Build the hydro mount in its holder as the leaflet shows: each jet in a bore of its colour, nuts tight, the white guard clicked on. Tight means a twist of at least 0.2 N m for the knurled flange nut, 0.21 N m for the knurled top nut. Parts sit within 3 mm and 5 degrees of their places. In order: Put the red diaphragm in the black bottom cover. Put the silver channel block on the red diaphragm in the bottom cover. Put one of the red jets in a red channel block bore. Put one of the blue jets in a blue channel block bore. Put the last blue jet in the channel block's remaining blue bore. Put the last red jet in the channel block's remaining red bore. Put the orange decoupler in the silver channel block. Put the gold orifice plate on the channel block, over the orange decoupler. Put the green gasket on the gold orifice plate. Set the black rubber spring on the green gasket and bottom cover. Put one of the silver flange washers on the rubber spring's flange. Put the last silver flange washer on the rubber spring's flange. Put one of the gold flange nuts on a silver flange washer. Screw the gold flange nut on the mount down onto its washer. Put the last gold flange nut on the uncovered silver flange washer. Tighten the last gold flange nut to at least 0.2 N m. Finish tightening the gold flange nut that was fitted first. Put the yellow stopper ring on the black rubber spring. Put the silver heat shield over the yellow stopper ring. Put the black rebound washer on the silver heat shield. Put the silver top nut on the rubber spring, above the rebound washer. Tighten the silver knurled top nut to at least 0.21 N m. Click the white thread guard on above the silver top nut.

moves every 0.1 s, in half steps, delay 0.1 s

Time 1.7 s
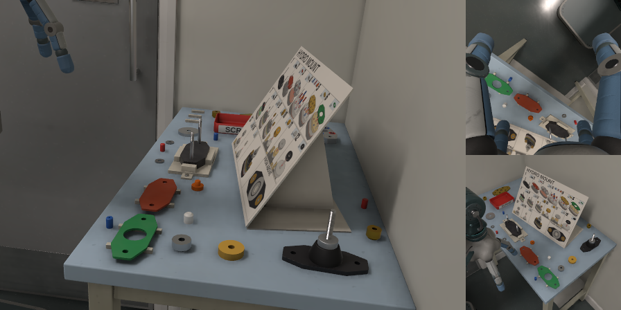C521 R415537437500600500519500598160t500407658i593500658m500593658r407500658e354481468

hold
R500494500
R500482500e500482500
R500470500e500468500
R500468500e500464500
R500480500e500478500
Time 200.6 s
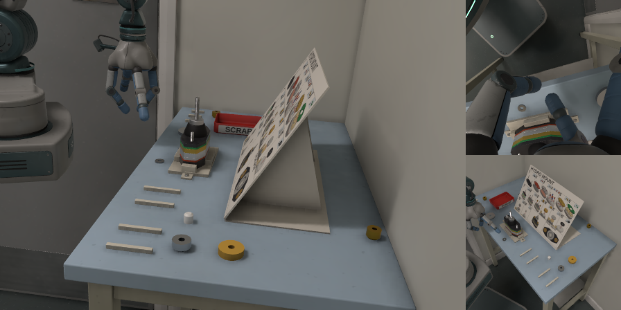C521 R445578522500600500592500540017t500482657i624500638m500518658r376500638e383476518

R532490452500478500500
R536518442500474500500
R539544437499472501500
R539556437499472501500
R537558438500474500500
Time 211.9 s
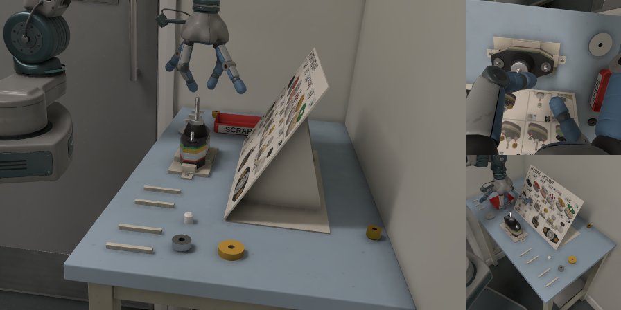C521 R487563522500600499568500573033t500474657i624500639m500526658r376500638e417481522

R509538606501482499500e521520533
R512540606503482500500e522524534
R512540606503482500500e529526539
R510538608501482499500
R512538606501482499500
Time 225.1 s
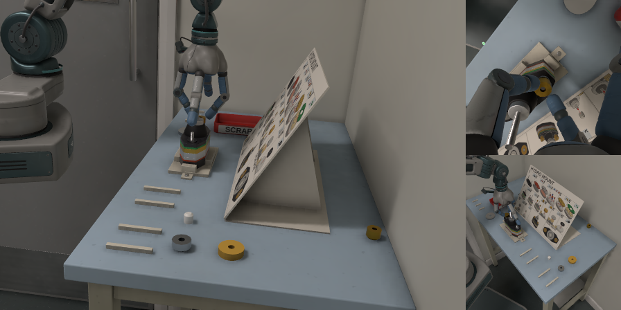C521 R486578518500600500600500501021t500480657i624500638m500520658r376500638e421483520

R500500500500392500500t500505500m500495500
R500500500500392500500
R501502499499400499500t500505500m500495500
R500504500499436499500t500505500m500494500
R499506501500482500500t500505500m500494500
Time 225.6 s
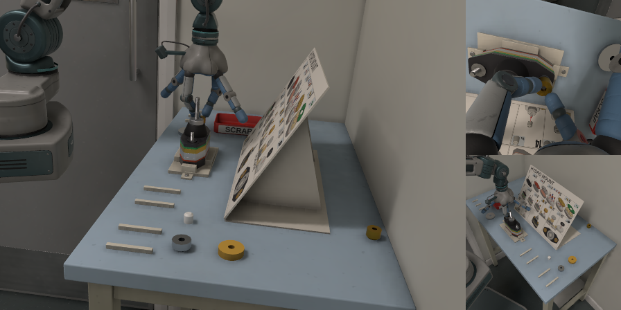C521 R486578518500600500550500587012t500485657i624500638m500516658r376500638e420484519

R499506501499540501500t500505500m500494500
R500508500499586501500t500507499m500492499
R500510500500606500500t500507499m500491498
R500510500501610501500t500504498m500492496
R501512501501612501500t500508495i497500502m500488493r502500502
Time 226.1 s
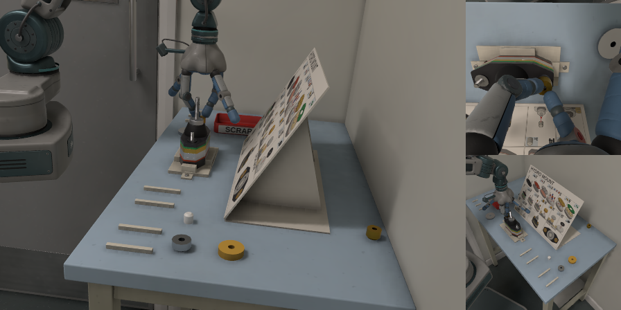C521 R486578518501600500587500549005t500488659i624500638m500512660r376500638e420483520

R501512501500612500500t500511492i494500506m500483489r506500505e503506500
R500510503500610500500t500513493i493500506r507500506e500508500
R500510503500610500500t500513493i493500505m500483490r507500506
R501510501501610501500i493500505r507500505
R501508501500612500500i493500505r507500505
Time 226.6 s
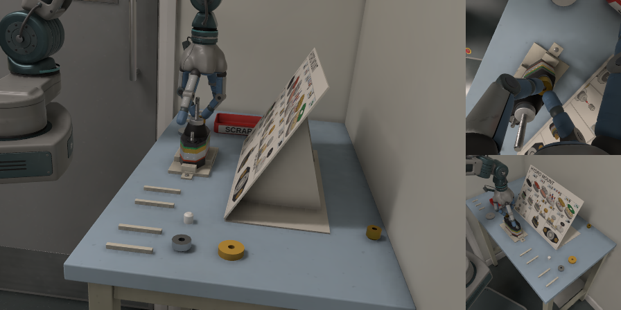C521 R486578517500600499588500453006t500487658i616500645m500512658r383500645e421483520

R501508501500612500500i493500505r507500505
R503508503501604499500i494500504r506500504
R503506503501566499500t500508495i500500499m500489493r499500500
R503504503500518500500t500500498i510500493m500499497r491500493
R504504501500462500500t500494499i515500489m500507499r489500491
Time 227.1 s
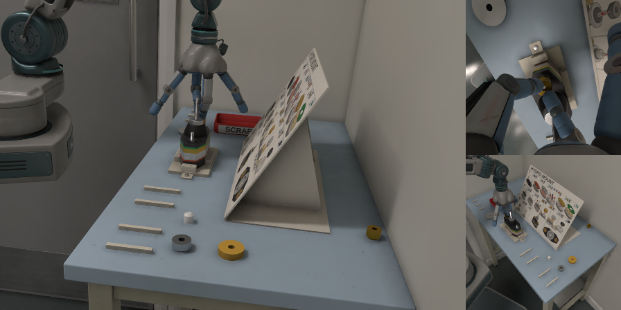C521 R486578518500600500530500405006t500487658i609500649m500512658r390500649e421483520

R503502500501418499500t500493500i513500490m500508500
R500502500501396499500t500493501m500509501r494500495e494508497
R500500500500392500500m500504501r495500495
R499500501500392500500t500499500m500501500
R503500500500392500500t500501500
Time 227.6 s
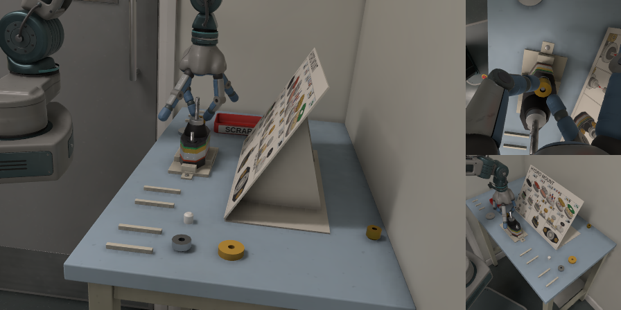C521 R486578518500600500589500454022t500479657i624500638m500520658r378500640e420484519

R501500499500392500500m500499500
R499500499500392500500
R500500500500392500500
R500500500500392500500
R500500500500392500500
